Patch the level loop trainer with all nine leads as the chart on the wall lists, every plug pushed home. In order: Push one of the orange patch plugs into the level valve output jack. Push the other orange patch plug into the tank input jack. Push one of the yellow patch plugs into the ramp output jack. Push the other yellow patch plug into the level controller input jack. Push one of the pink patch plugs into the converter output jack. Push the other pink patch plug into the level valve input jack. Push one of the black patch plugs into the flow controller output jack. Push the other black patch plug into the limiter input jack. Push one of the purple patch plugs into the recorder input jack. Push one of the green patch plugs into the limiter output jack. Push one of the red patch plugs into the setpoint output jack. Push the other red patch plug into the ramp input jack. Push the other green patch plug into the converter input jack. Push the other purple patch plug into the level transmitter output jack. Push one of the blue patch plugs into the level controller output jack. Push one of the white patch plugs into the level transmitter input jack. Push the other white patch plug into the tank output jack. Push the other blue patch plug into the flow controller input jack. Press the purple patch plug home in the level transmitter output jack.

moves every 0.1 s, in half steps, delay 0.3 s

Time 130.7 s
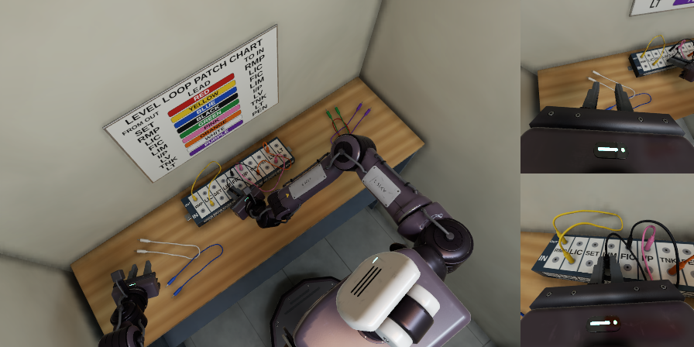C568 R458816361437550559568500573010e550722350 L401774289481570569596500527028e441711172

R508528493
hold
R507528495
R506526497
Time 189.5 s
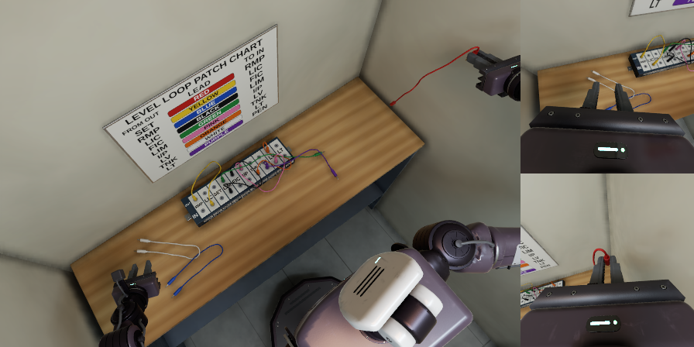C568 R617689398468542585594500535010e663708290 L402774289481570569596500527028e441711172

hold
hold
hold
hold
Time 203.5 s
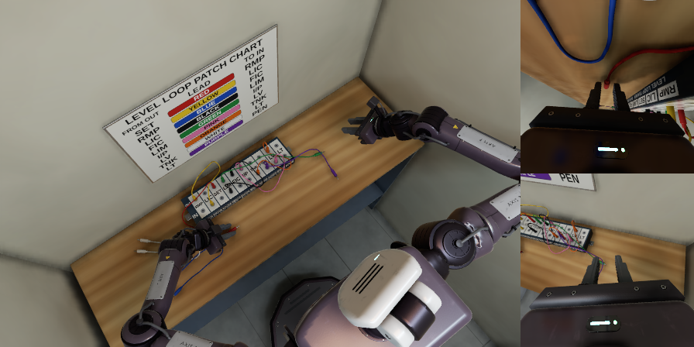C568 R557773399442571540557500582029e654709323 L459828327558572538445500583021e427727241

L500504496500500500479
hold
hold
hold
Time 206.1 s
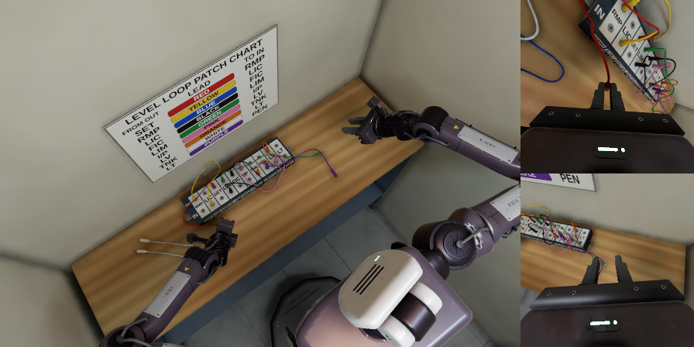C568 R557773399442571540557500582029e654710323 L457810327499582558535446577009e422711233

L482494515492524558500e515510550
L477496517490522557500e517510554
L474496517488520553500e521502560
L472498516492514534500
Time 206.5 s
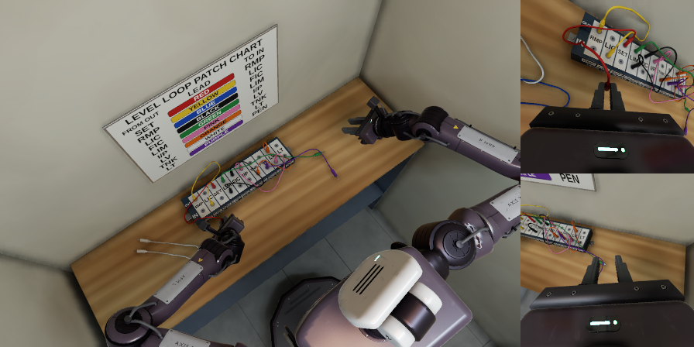C568 R557773399442571540557500582029e654710323 L454808331475577559569471567009e424710242

L476500514496506514500
L484500507
L492498502
hold
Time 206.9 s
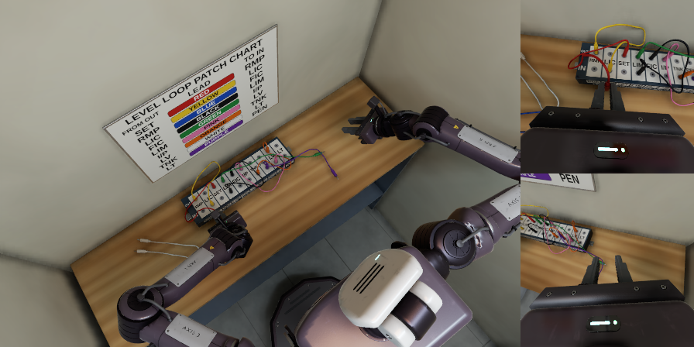C568 R557773399442571540557500582029e654710323 L449808335459570558582500558009e428711253

hold
hold
hold
L487502499
L475504504
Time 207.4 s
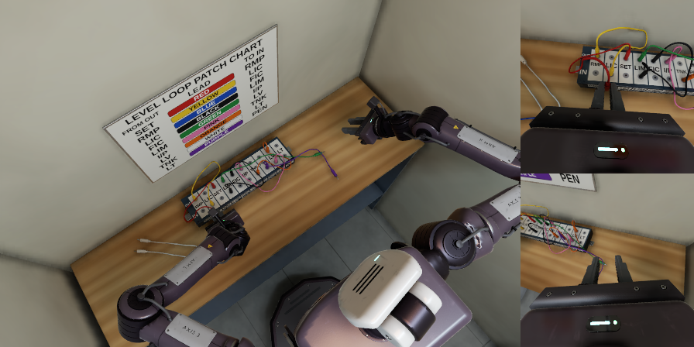C568 R557773399442571540557500582029e654710323 L447808337459570558582500558009e428710253

L468502507e495506488
L465502508e496512484
L460508514e500510493
L454512520e504506505
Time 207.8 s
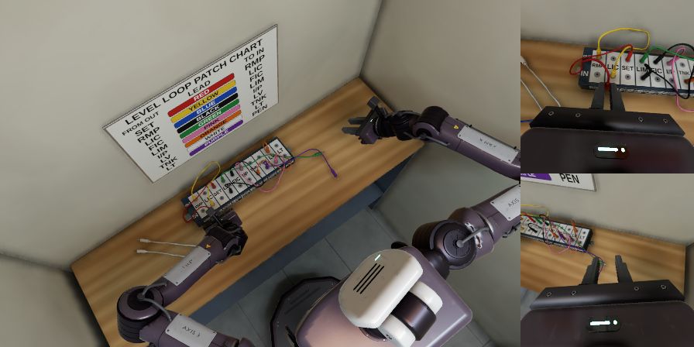C568 R557773399442571540557500582029e654710323 L445808337459570558582500558009e428710253

L466514515e505508507
L484512507
L495510501
L499510497e503518499
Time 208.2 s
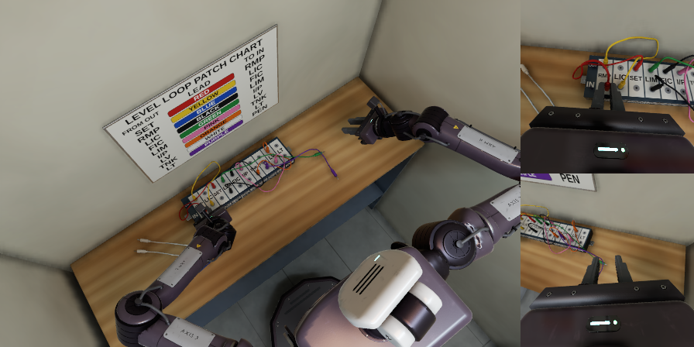C568 R557773399442571540557500582029e654710323 L436810341459570558582500558009e427712251

L500508496e501522494
L499510495e500518496
L500518496
L501520494
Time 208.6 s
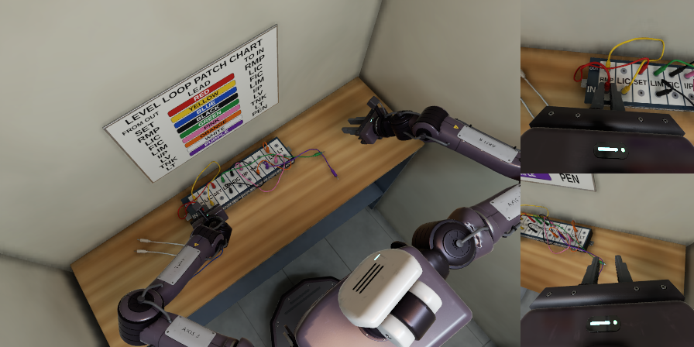C568 R557773399442571540557500582029e654710323 L434813343459570558582500558009e427714251

L501514494
L501512494
hold
L501512494497500498500
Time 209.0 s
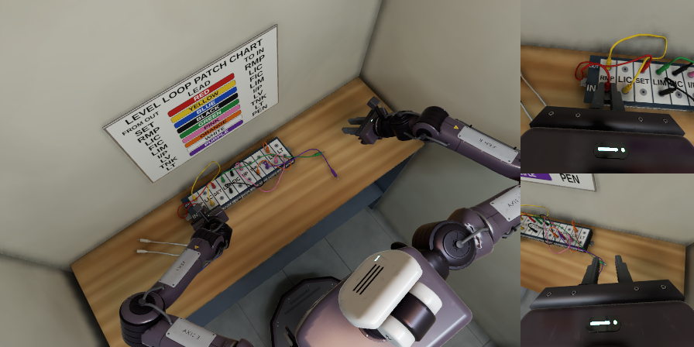C568 R557773399442571540557500582029e654710323 L434815342458569559582500558009e427716251

hold
L501510494
L501510494
R499498497 L502516492
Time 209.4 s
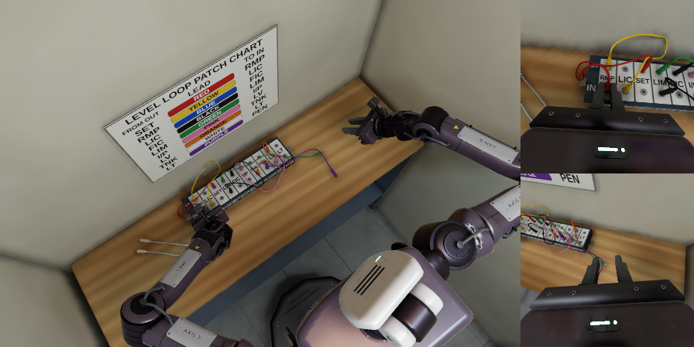C568 R557773399442571540557500582029e654710323 L434816342458569559581500558009e427717251

L502522492
L502524492
L503526490
hold
L504526489
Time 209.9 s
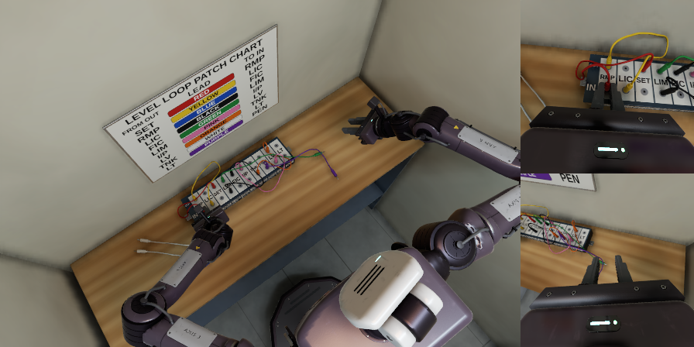C568 R557773399442571540557500582029e654710323 L434817342458569559581500558009e428717251

L503526490
L501524494
L501518494
L501510494
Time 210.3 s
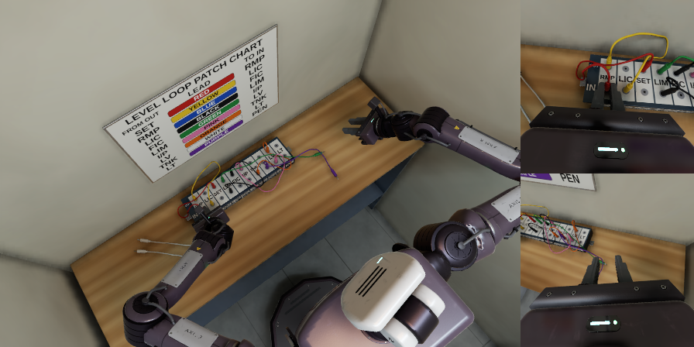C568 R557773399442570540557500582029e654710324 L434817342457568560581500559009e428718251

L501508494
hold
hold
L502518492
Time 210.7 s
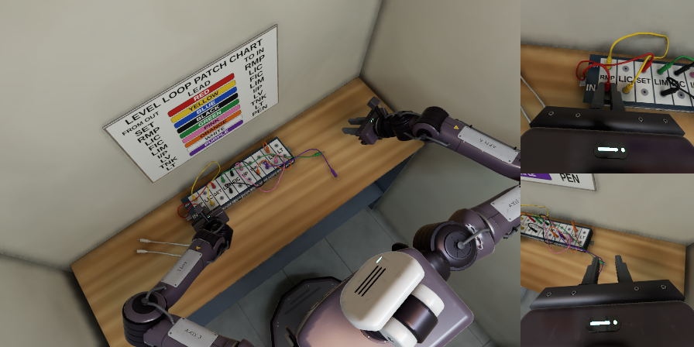C568 R557773399442571540557500582029e654710324 L434817343458568559581500558009e428718251

L504526489
L504530489
hold
L506532485495502497500
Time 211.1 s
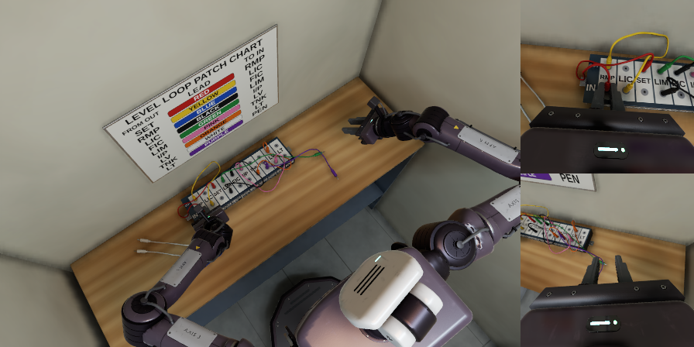C568 R557773399442571540557500582029e654710323 L434817343458569559581500558009e428718251

hold
L504530489490502494500
L501528494485502489500
L501518494489502491500
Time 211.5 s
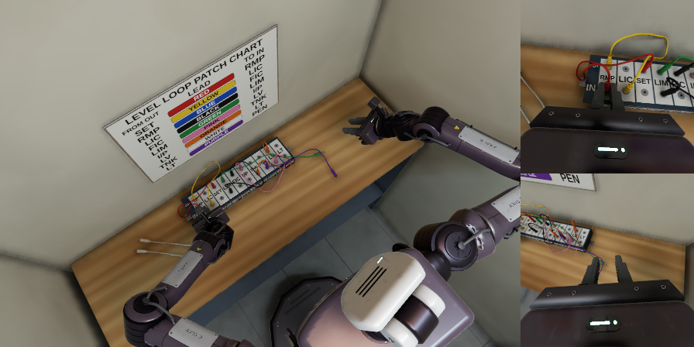C568 R557773399442571540557500582029e654710324 L434817343456566561581499559010e428718251

L501510494497502498500
L502508492
hold
hold
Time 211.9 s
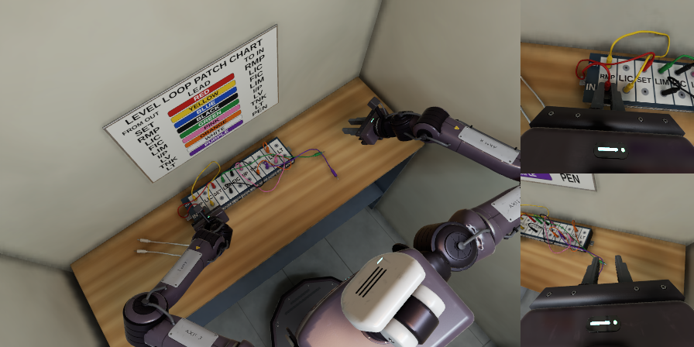C568 R557773398442570540557500582029e654710324 L434817343458569559581499559010e428718251

R495504485493500496500 L500504496498500499500
R488512477486502492500 L502498497500500500511
R485524470476506486500 L501498498
R485536466468510479500 L502496497
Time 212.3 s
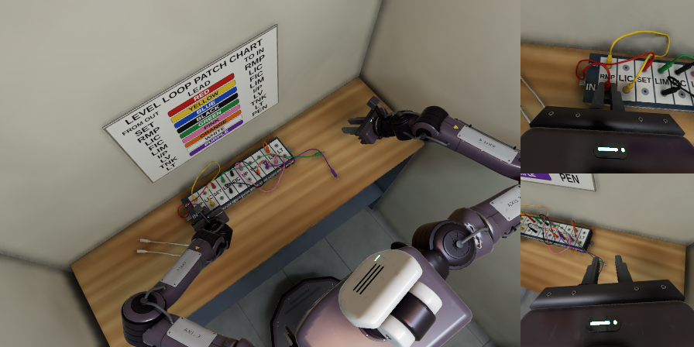C568 R557773399442571540557500582029e654710323 L434817343458569559581499558009e428718251

R488544465463512476500 L506486490
R491546467463512476500 L514470480
R493546468464512475500 L522446466
R494546471465512473500e424480567 L528426452500502500508
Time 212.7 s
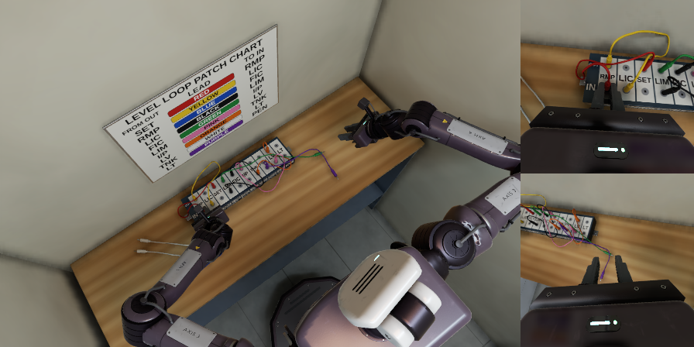C568 R554777394449580531560507580029e649708332 L434817343458569559581500558009e428718251

R494548474468514472500e417480563 L521410440503510499500
R497546477469514470500 L507404435504518500500e477452392
R499544478470512471500 L480412431504522500500e488468357
R499544478473512471500 L454420432506526501500
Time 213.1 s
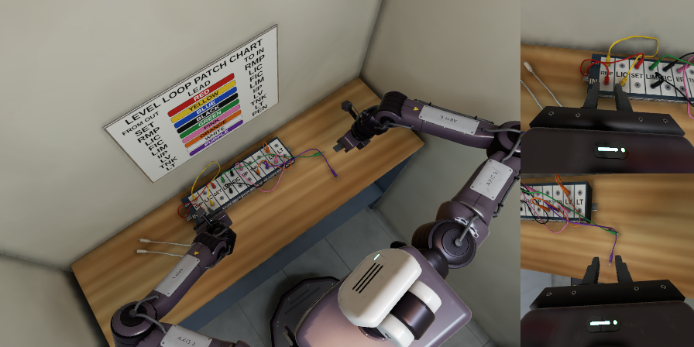C568 R552789387469595507571517569029e636704346 L438806336459569559582500558028e424712243

R502546480474514469500 L441424431508528502500
R505546484472514468500 L438424432511530502500
R505548487473514466500 L436422431511530502500
R505550487476512465500e369526515 L433424429510530503500
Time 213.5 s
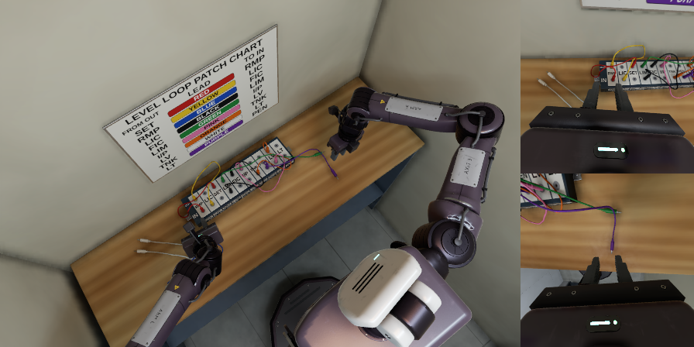C568 R551800383490599487581515557029e617702357 L434787322469567567590498544028e422704213

R505542491483510474500e390522506 L430436425511528504500
R501530498492506486500e431524499 L429454422511528504500
R504518498497502494500 L439490430510524503500e531506467
R505508499 L453528445508520502500e510494490
